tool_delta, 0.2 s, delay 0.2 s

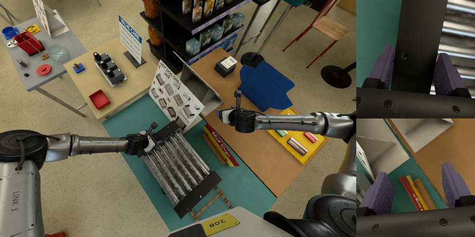R 241 642 288, -12 79 60, 98 0 20, 68. L -125 750 171, 43 84 34, 62 0 -78, 55. Base. Head -17 69. Camera 943, 0 93 36, 100 0 0

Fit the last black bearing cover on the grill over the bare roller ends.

L496499504500499500490 B500500500
